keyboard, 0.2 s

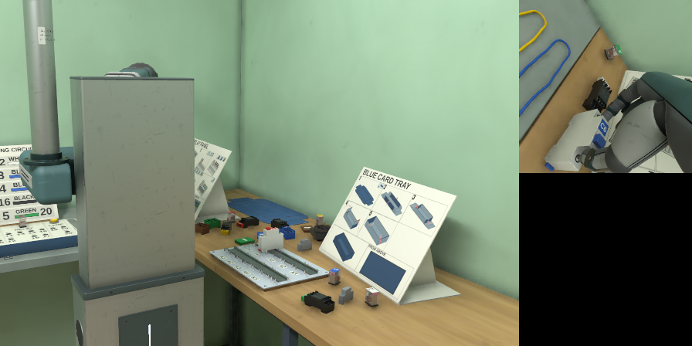R -356 487 1957, 27 96 11, -38 0 93, 27, tips 15 17 124, 15 74 125, 7 43 73. Base. Camera 556, 0 19 98, 100 -2 0

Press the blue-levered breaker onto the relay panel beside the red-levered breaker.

> f1 e1 x15 middle 0 0 -1
